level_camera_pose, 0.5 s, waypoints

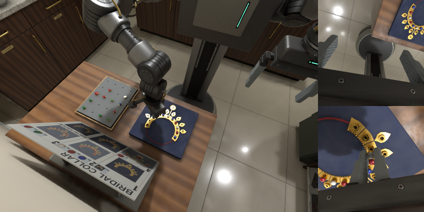R -8 623 332, 0 100 0, -56 0 83, 12. L 294 297 234, 0 100 0, -93 0 37, 110. Base. Camera 679, 2 85 52, 100 -3 0
R498656333500600500444500583012 L574574308500600500407500537110 B500500500

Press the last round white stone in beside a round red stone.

R498661333500600500444500583000
